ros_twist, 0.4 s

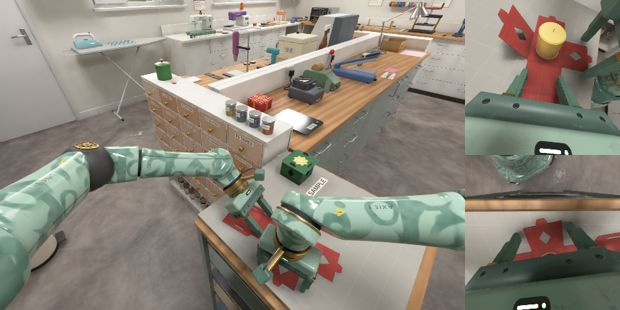R 375 16 38, 0 0 -100, 17 99 0, 92. L 483 82 34, -13 -74 -66, -98 18 0, 56. Base. Camera 143 35 538, 72 32 -62, 40 -91 0

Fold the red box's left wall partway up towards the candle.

right_twist: {linear: {x: 0.000, y: -0.001, z: -0.003}, angular: {x: -0.01, y: 0.01, z: 0.00}}
right_gripper: {position: 0.092}
left_twist: {linear: {x: 0.000, y: 0.000, z: 0.000}, angular: {x: 0.00, y: 0.00, z: 0.00}}
left_gripper: {position: 0.056}
cmd_vel: {linear: {x: 0.000, y: 0.000}, angular: {z: 0.000}}
